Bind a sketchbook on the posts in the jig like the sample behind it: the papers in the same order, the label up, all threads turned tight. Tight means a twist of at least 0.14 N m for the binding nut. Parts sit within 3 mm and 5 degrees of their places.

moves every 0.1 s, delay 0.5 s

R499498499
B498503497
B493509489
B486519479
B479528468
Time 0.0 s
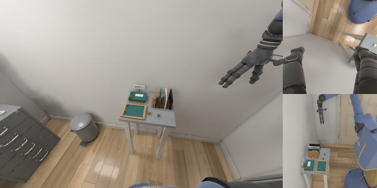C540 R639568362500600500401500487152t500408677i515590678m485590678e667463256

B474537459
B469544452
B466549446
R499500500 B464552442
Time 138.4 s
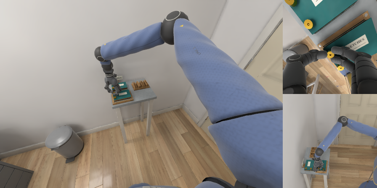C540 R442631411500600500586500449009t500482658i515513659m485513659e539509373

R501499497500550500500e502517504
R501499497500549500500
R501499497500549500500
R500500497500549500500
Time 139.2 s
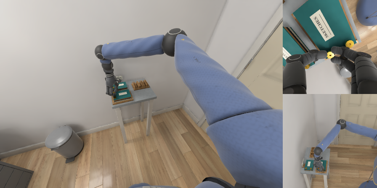C540 R442630411500600499447500415008t500482658i515512659m485514659e543523377

R499499496500547500500
R499499497500547500500e500507501
R499499497500545500500e498499500
R498499497500543500500e498500500
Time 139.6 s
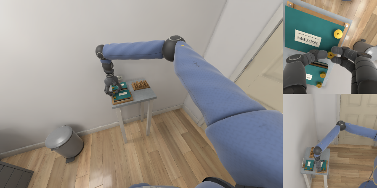C540 R442631411500600499408500461008t500483658i515513659m485514660e544527378

R498499497501543500500
R498499498500543500500e498498499
R498499498500538500500
R499498498500522500500e497500500
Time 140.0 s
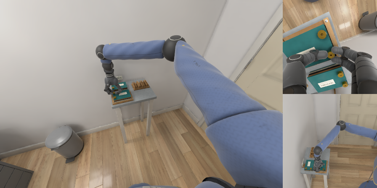C540 R442631410500600499404500529008t500483658i515513659m485515660e544528378

hold
hold
hold
Rt500503499i500498500m500497499
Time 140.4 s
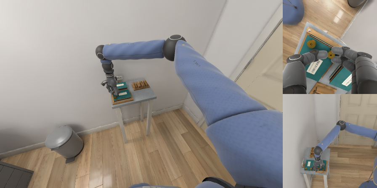C540 R442631410500600500439500579008t500483658i515514659m485515660e544527378

Rt500501500i500499500m500499500
Rt500499500i500501500m500501500
Rt500498500i500502500m500502500
Rt500496499i500504499m500504499
Rt500495500i500506500m500505500
Rt500495501i500506500m500505500
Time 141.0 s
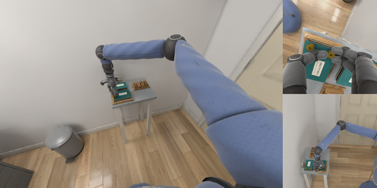C540 R442631410499600499443500582011t500482658i515515660m485516660e544527378

Rt500495501i500504501
Rm500501500
hold
R499499498501495500500t500498501e497491498
R499498499501479500500e495477495
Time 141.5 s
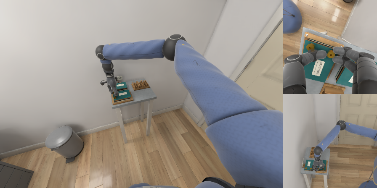C540 R442631410499600499443500582020t500478658i515520659m485521660e544527378

R500496499501464500500
R501496500500456500500t500502500e496483496
R501498500500453500500e494485496
R499498500500451500500
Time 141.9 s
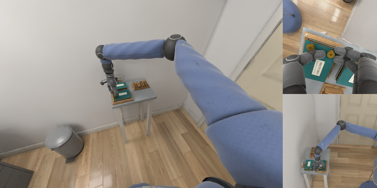C540 R442631410500600499438500578024t500475658i515522660m485522660e544525378

R499498499500450500500e492485495
R499498500500450500500
R499498500500449500500e490482493
R499498500500449500500
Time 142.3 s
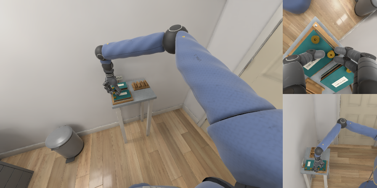C540 R442630410500600499405500532023t500476659i515522660m485522660e542516376

R499498499500453500500e493491496
R499499499501457500500
R499500500501457500500
R498498499500452500500
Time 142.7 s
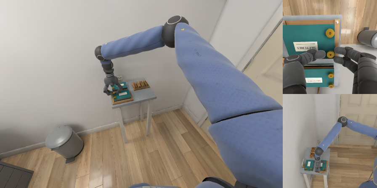C540 R442630411500600499409500458023t500476659i515522660m485522660e539508373

R499498499500448500500e486481490
R499498499500447500500
R498498498501447500500
R499498499501447500500
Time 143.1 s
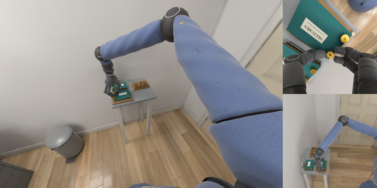C540 R442630411500600500464500407023t500476659i515522660m485522660e536502371

R499499499500446500500e483481487
R499499499500445500500
R499498498501445500500
R499498498501444500500
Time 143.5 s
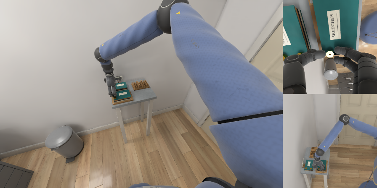C540 R442630411500600500532500405023t500476659i515522660m485522660e531493366

R499498499500444500500
R499499498500444500500e478486484
R500499498500444500500
R500498498500447500500
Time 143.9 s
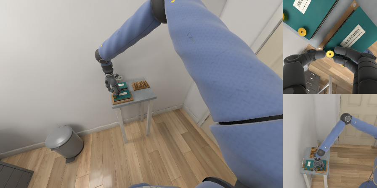C540 R442630411500600500591500459023t500476659i515522660m485522660e524484360

R500499498500451500500e488496493
R500500499501453500500e497502500
R500501499500454500500e500505504
R500502499500458500500e501506505
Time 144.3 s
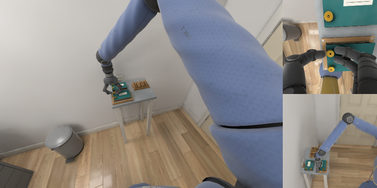C540 R442630410500600500591500541023t500476659i515522660m485522660e516476352

R500504499500475500500e502509507
R500505499e503511508
R500503499500499500500e502509506
Re500506504
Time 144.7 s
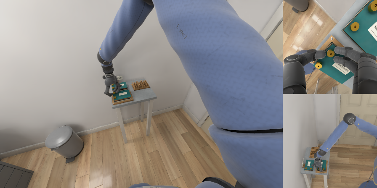C540 R442631410500600500541500591023t500476659i515522660m485522660e513474350

hold
hold
R499498499t500504501i500496501m500496501e502505504
R499496499e505505505
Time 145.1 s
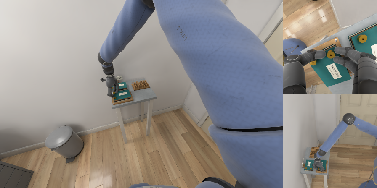C540 R442632410499600500520500598022t500477658i515521660m485521659e514476352

R500496500t500504500i500495500m500495500e504505504
Rt500504500i500494500m500495500e501503502
Ri500494500m500495500
Rt500498499i500495500m500495500
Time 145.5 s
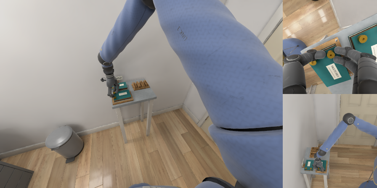C540 R442632410499600500520500598019t500479659i515520660m485520660e515476352

Rt500500499i500499499m500499500
Rt500503498i500498498m500499499
Rt500506497i500496497m500498498
R499498498500504500500t500507496i500495497m500496497e502506505
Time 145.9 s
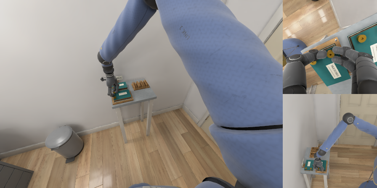C540 R442631410499600500520500598011t500481660i515515661m485515660e516476353

R499498499500521500500t500506497e512514513
R499498499500539500500i500494498m500495498
R500499499500549500500
R499498499500553500500
R499499499500555500500m500496498
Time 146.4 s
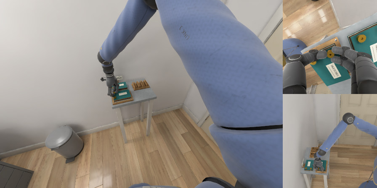C540 R442631410499600500522500598009t500482658i515514660m485514660e517477353

R499499499500555500500
R499499500500554500500
R500499500500553500500
R500499499500553499500e508523512
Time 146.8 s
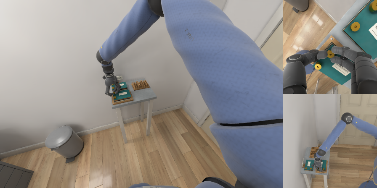C540 R442631410499600500578500562008t500482658i515513660m485513660e525484360

R500499499500554500500
R500499499500554500500
R501499499500553500500e506524510
R501499499500551500500
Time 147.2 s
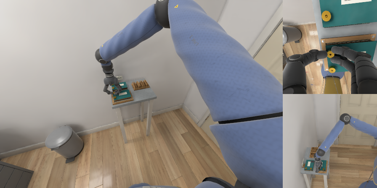C540 R442631411500600500599500486008t500482659i515513660m485513660e532493366

R500499499500547500500e503516506
R501499499500544500500e501511504
R501499498500544500500
R501499498500548500500
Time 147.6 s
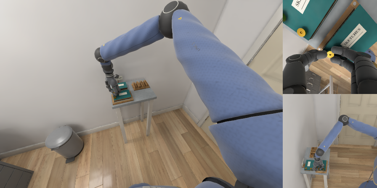C540 R442631411500600500567500425008t500481659i515512660m485512659e536503371

R501499498500550500500e504519506
R501499498500551500500
R501499498500551500500
R501499498500550500500
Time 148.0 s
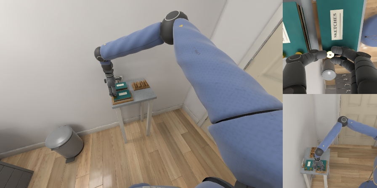C540 R442631411500600500503500400008t500481659i515512660m485512659e539508373

R500499498500549500500e503517504
R500499498500549500500
R500500497500549500500
R500500497500548500500
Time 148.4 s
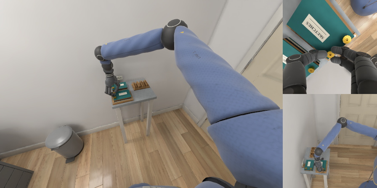C540 R442631411500600499427500432008t500482658i515512660m485513660e542516376

R499499498501548500500e501516503
R499499498501548500500
R499499498500546500500e500508501
R499499498500543500500e499503500
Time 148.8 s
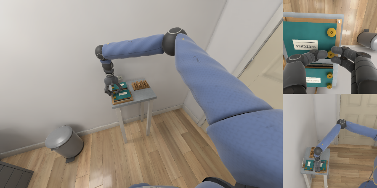C540 R442631411500600499401500489008t500482658i515513660m485513660e544523377

R499499498500530500500
R499499498500513500500
hold
hold
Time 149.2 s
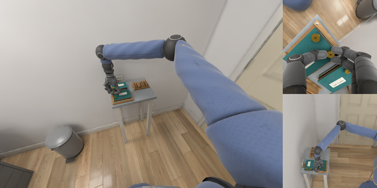C540 R442631410499600499423500564008t500483658i515513661m485513660e545529378

Rt500503499i500496498m500497499
Rt500501500i500499500m500499500
Rt500499500i500501500m500501500
Rt500498500i500502500m500502500
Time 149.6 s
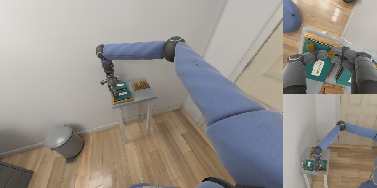C540 R442631410500600500444500583008t500483658i515513661m485513660e545529378

Rt500496499i500503499m500503499
Rt500495499i500507499m500506499
Rt500496500i500507499m500507500
Ri500506500m500505501
Ri500502500
Rm500500501
R499499499500495500500i500499500m500499500e498494499
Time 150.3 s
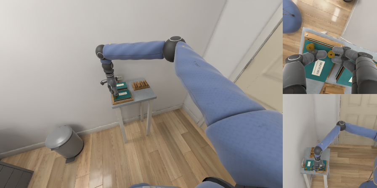C540 R442631410500600500443500582019t500478658i515519660m485519659e545529378

R499498499500478500500t500500501e496478496
R499496499500462500500
R500496499501455500500e496482496
R501497500500453500500e496484496
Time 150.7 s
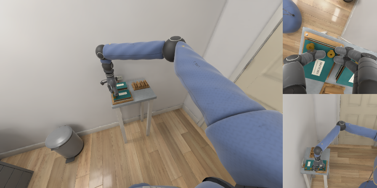C540 R442631410500600499443500582023t500477658i515523660m485522661e545529378

R500497500500451500500
R499498500500450500500
R499499500500449500500e492485495
R499499499500449500500
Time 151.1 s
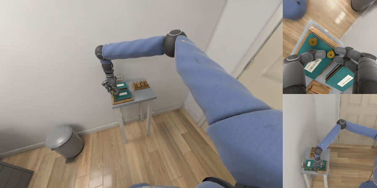C540 R442631410500600500412500547023t500477659i515522660m485521660e543520377

R499498499500450500500e490482493
R499498499500453500500
R499498500501456500500e493491496
R499499500501457500500
